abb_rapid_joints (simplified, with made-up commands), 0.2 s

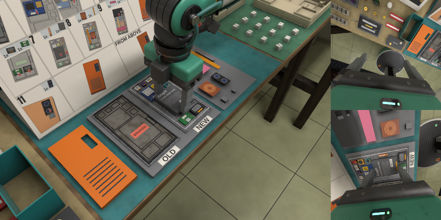R joints 90 53 -97 121 -94 84 -8, 488 -225 38, 0 0 -100, -97 24 0, 67. L joints 102 45 -81 113 -74 103 -109, 499 183 234, 0 0 -100, 0 -100 0, 110. Torso joints 531. Camera 306 128 467, 31 -56 -77, -87 -49 1
T_ROB_R: MoveAbsJ [90.0,53.0,-96.6,120.6,-93.5,84.3,-8.5], v10, fine, tool0;
T_ROB_R: g_MoveTo 67.2;
T_ROB_L: MoveAbsJ [102.5,44.7,-80.6,113.4,-74.4,102.9,-108.8], v10, fine, tool0;
T_ROB_L: g_MoveTo 110.0;
Set_torso [531.0];

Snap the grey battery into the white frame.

T_ROB_R: MoveAbsJ [89.8,53.0,-96.7,120.7,-93.8,84.2,-8.3], v20, fine, tool0;
T_ROB_R: g_MoveTo 62.4;
